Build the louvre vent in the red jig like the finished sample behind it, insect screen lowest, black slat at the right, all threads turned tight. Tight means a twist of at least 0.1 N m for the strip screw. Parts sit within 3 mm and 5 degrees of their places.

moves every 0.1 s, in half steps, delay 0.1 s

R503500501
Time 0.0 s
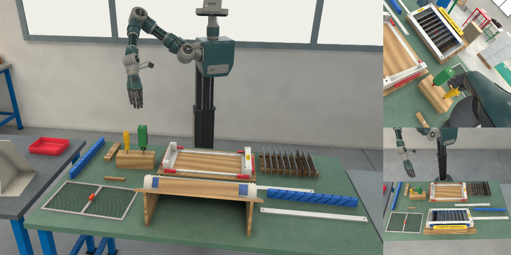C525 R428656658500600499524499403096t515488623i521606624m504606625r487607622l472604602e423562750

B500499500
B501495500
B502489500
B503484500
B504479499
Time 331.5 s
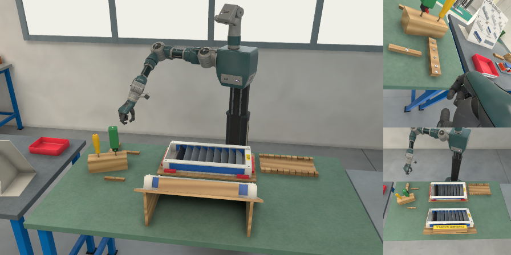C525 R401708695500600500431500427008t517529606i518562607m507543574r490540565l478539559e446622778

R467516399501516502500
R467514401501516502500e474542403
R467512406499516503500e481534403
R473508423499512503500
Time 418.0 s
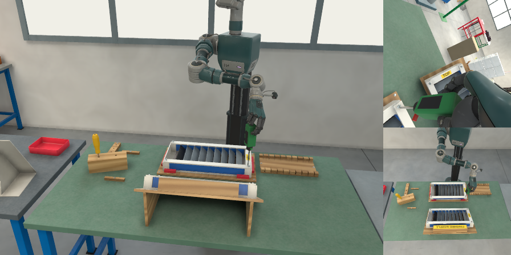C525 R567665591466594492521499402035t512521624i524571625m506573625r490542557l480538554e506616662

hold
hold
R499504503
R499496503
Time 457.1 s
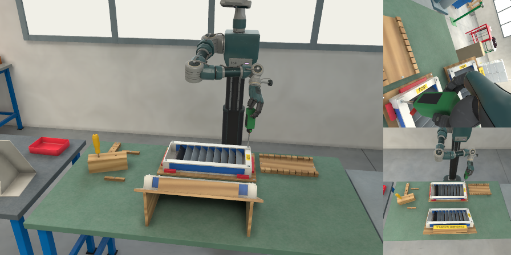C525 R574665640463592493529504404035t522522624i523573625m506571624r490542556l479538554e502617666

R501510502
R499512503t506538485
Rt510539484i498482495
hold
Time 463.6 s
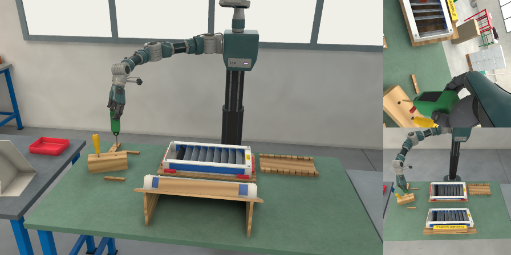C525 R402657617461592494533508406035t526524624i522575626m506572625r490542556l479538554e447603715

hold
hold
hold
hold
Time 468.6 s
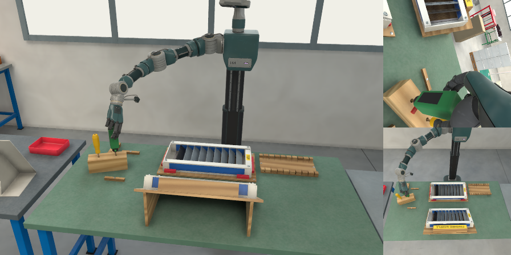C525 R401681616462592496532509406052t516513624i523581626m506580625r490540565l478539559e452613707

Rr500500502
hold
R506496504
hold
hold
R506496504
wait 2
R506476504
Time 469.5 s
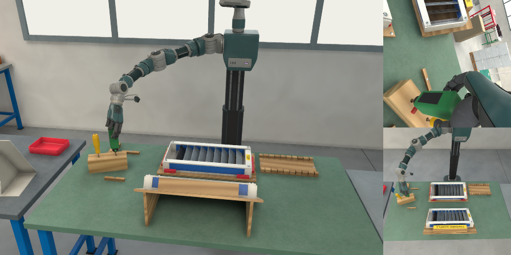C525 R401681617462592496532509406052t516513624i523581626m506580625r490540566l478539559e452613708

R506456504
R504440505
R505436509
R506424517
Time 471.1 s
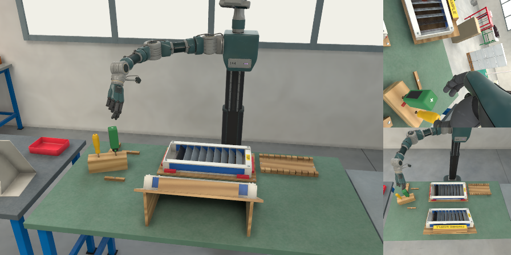C525 R405660621460591495530508405063t515508624i523586625m506586625r490540566l478539559e445602721

R569584496490508514500t500483500i500514501m500516500
R561600498490508514500
R549606501490508512500i500504499
R536610506490508512500
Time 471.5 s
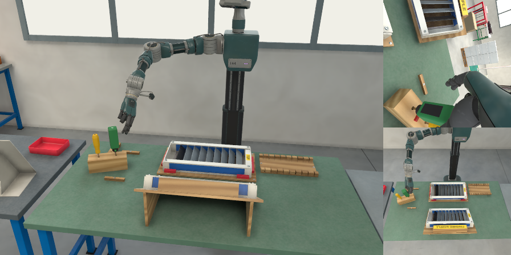C525 R416679620451587492524505403094t515492624i523600626m506602625r490540566l478539559e445607723

R529606508490508512500
R521586509491506510500
R515560507492504507500i500501500
R508528505
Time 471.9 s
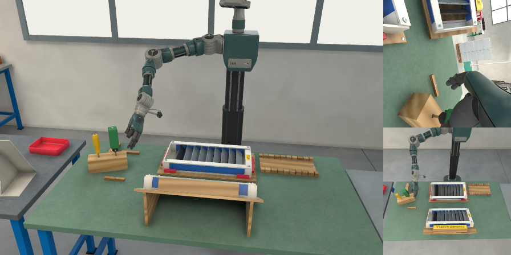C525 R419697621444582489519500402096t515491624i523602625m506602625r490540566l478539559e447616722

R506508504
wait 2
R503498501
hold
R500512500
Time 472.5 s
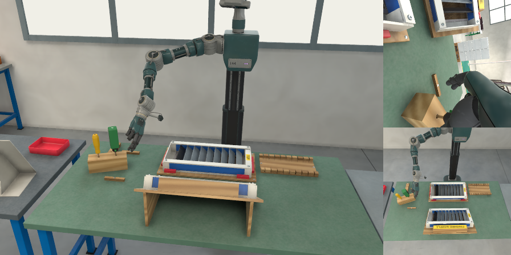C525 R420698621444582489519500402096t515491624i523602625m506602625r490540566l478539559e447617722

R493534498500502500500
R483558496
R476570492
R474564493
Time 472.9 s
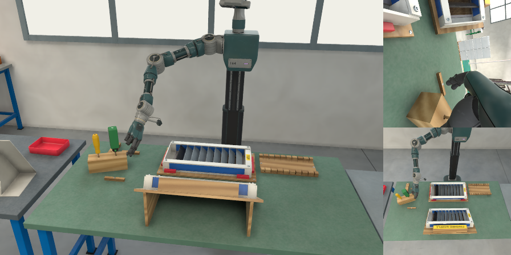C525 R416709620444582490518500402096t515491624i523602625m506602625r490540566l478539559e450623717

R477548496
R485528499
hold
hold
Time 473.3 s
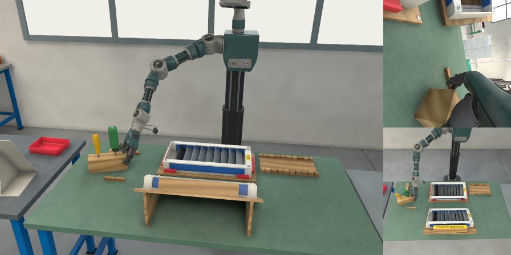C525 R412716619444582490518500402096t515491624i523602625m506602625r490540566l478539559e454627711

hold
hold
Rt500506500i500494500m500494500
hold
Rt500505500i500495500m500495500
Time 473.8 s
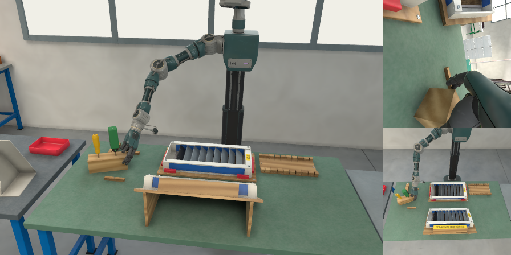C525 R412716619444582489518500402089t515495624i523598625m506599625r490540566l478539559e454627711

Rt500505500i500494500m500495500
Rt500506500i500494500m500495500
Ri500494500m500495500
Rt500505500i500494500m500495500
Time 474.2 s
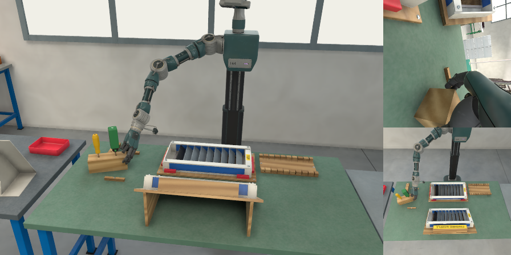C525 R412716619444582489518500402075t515502624i523591625m506592625r490540566l478539559e454627711

Rt500506500i500494500m500495500
Ri500494500m500495500
Rt500501500i501500500m500495500
R504498505t501516499i500492500m500493499r500500499l501501499
Rt502533496i499484499m500486498r500500497l501501497
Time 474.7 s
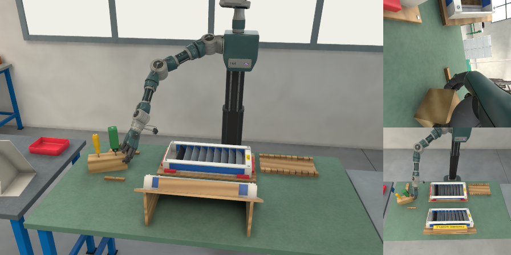C525 R412716618444582489518500402066t515506624i524587625m506587625r490540566l479539559e454627711

Rt503545490i498477498m500480496
Rm500479496r500500497l500500497
Rt503544489i498475497m500477495r500500497l500500498
Rr500500497l500500498
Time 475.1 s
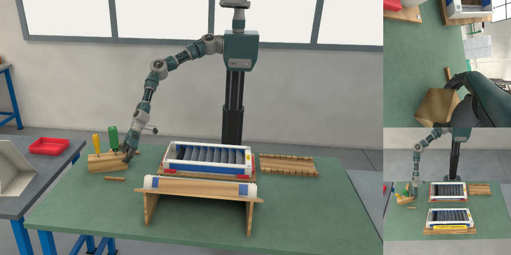C525 R412716619444582489518500402064t515508624i524587625m506587625r490540562l479540556e454627711

Rr500500497l501501498
hold
Rt503544489m499477495r500501497l500501498
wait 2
R503500503r499501499l500501498
hold
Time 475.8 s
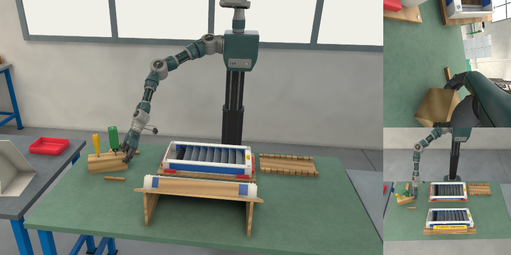C525 R412716619444582490518500402063t515508625i524587625m506587625r490541557l479541552e454627711

hold
Rr500501499l502497503
hold
hold
Rl501499501
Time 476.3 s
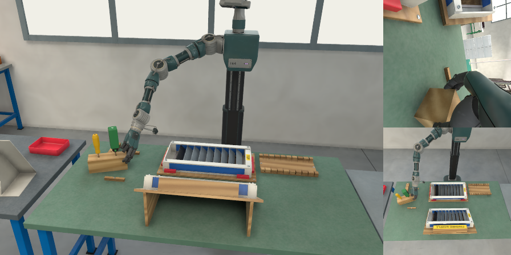C525 R412716619444582490518500402063t515508625i524587625m506587625r490542557l480538554e454627711

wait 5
R524502502500504500500
R543500501501508502500
R558500500500508500500
R559500499500510500500
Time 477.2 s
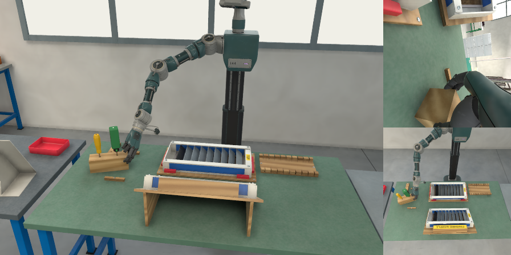C525 R416716619443582492515500401063t514508624i523587625m505587625r490542557l480538554e454630714

R559498497500510500500
R559498497500510500500e509508495
R557498498500510500500
R557498498500510500500
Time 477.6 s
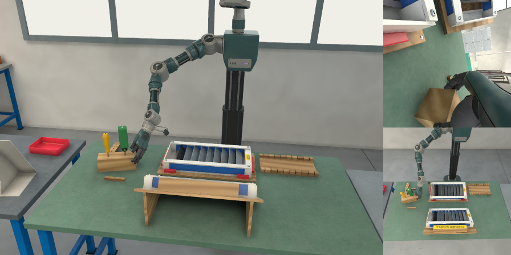C525 R427716618443582496507500400063t514508624i523587625m506587625r490542557l480538554e455631714

R555498499500510500500
R554498497500510500500
R554498497500510500500
R554498497500510500500
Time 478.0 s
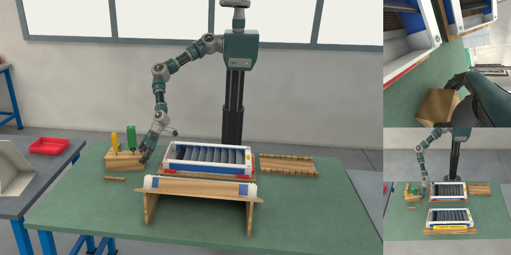C525 R437716618443582500500500400063t514508624i523586625m506587625r490542557l480538554e457634713

R551498498501508502500
R544498498500508500500
R528498500
R513498501
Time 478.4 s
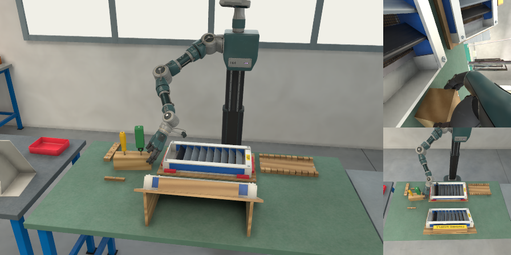C525 R446716617443582503494500400063t514508624i523586625m506587625r490542557l480538554e459636711

hold
hold
Rt502523497i499487499m500488498l500500501
Rt500499500i500499500m500499500l500500501
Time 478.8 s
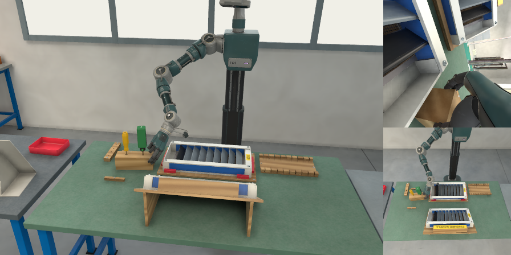C525 R447716617443582503494500400064t514508624i523587625m506587625r490542557l480538554e459636711

Ri500501500m500501500l501500500
Rt500499500i500502500m500502500l501500500
Rt500499500i500502500m500502500
Rt500498500i500502500m500502500
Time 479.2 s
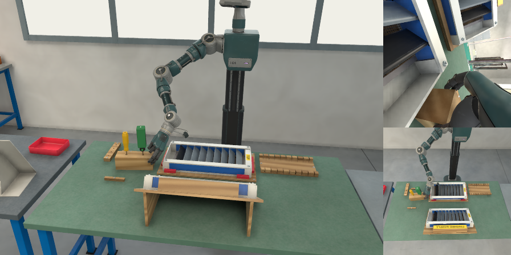C525 R447716617443582503494500400069t514505624i523589625m506589625r490542556l479538554e459636711

Rt501491499i500508500m500508500r500500503l500500502
Rt501489499i500512500m500512500r500499504
Rt501488499i500513499m500514500r500497505l500501504
Rt500493500i500506500m500508500r500499505
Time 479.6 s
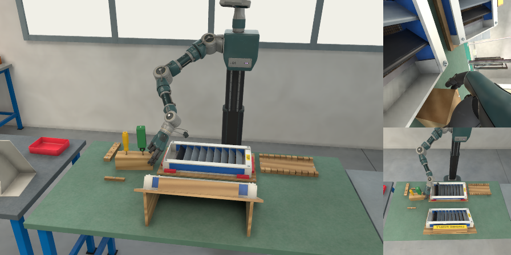C525 R447716617443582504494500400093t515494624i524602625m506602625r490541560l479538556e459636711

Rm500502500r500500504l500501503
Rt500500501i500498501m500498500r500501503l500500502
Rr500500502
Rr500500502
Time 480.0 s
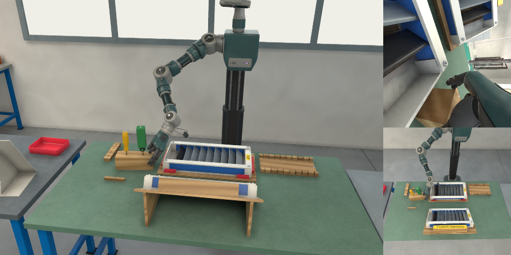C525 R447716617443582504494500400096t515491624i524602625m506603625r490540566l479539560e459636711

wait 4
R500498500
hold
hold
hold
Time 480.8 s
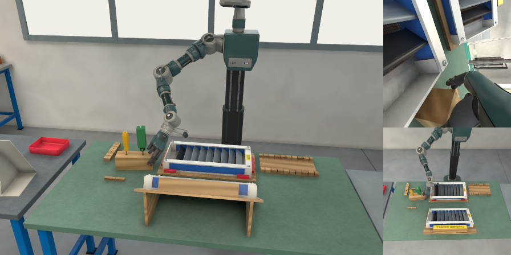C525 R447716617443582504494500400096t515491624i524602626m506603625r490541566l479539560e459636711

R516478503
R529456502
R534432500e483470500
R530420500
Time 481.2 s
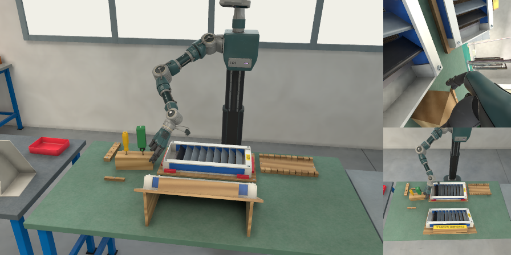C525 R451709617443582503494500400096t515491624i524602626m506603625r490541566l479539560e457633712

R522426500
R513444501
R507470502
R503488501
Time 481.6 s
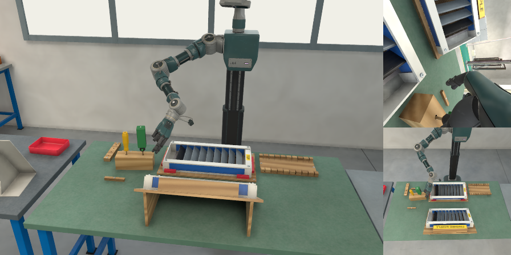C525 R454697616443582503494500400096t515491624i524602626m506603625r490541566l479539560e454629713

hold
R503498501
R504496505
R510482520
R517464539
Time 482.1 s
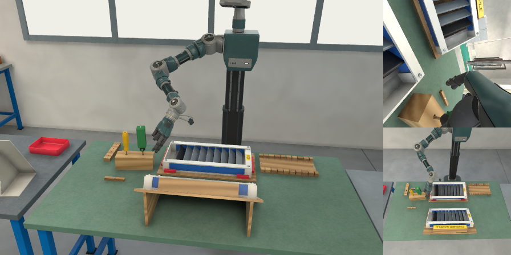C525 R454697617443582504494500400096t515491624i524602626m506603625r490541566l479539560e454628714

R524444559
R530434574
R528436586
R522444594
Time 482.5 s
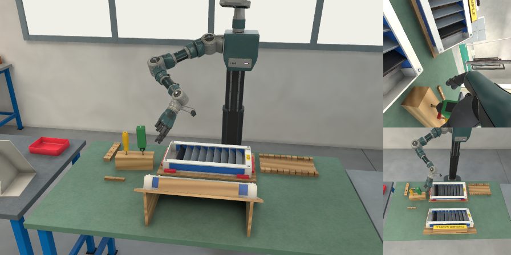C525 R459685629443582503495500400096t515491624i524602626m506603625r490541566l479539560e448621724

R518452598
R514454599
R512456600
R512460596
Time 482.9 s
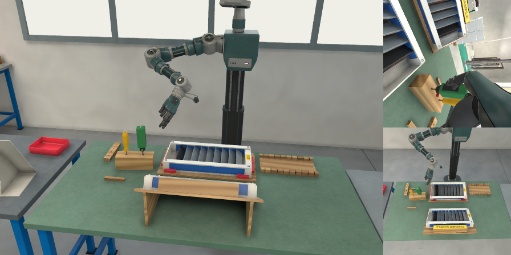C525 R461675649443582503495500400096t515491624i524602626m506603625r490541566l479539560e443612739

R512468577
R510478554
R504488528
hold
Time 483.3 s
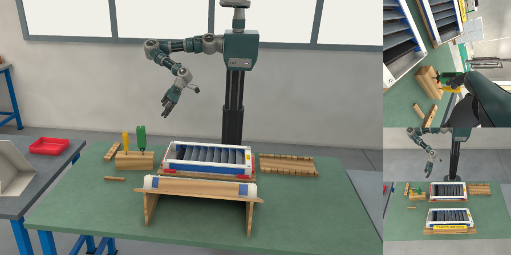C525 R463670663443582503495500400096t515491624i524602626m506603625r490541566l479539560e442605748

hold
R503500501
hold
hold
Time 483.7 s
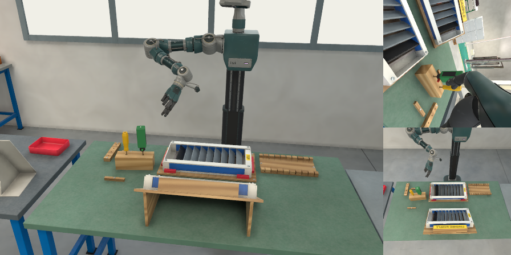C525 R463670663443582503494500400096t515491624i524602626m506603625r490541566l479539560e442605748

hold
hold
hold
hold
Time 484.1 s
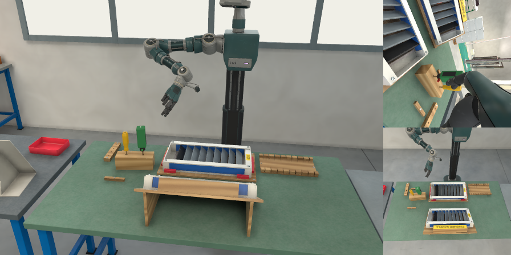C525 R463670663443582503494500400096t515491624i524602626m506603625r490541566l479539560e442605748

hold
hold
hold
hold
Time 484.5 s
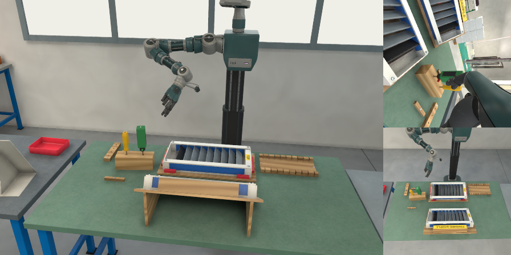C525 R463670663443582503494500400096t515491624i524602626m506603625r490541566l479539560e442605748

done
